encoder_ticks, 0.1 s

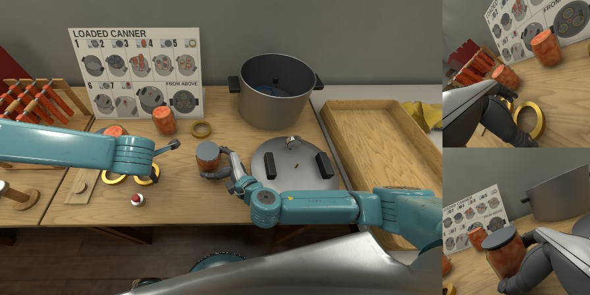R joints 30 38 -78 121 -38 -61 154, 430 -38 833, 47 76 -44, 85 -52 0, 67, tips 15 5 124, 24 86 125, 7 88 125. L joints 98 28 -118 120 49 -94 139, 445 159 845, 0 0 -100, -78 -62 0, 91, tips 15 6 125, 24 -100 126, 6 -100 126. Torso joints 279. Base. Camera 149 -15 1322, 56 -12 -82, -21 -98 0
2395,2483,1162,3420,1611,1359,3802,67,15,5,124,24,86,125,7,88,125,3160,2363,706,3413,2602,983,3630,91,15,6,125,24,-100,126,6,-100,126,279,0,0,2048

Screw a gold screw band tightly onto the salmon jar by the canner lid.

2394,2483,1162,3421,1610,1359,3803,52,16,24,123,23,75,124,7,79,124,3134,2356,695,3394,2577,993,3636,91,15,6,125,24,-100,126,6,-101,126,279,0,0,2048
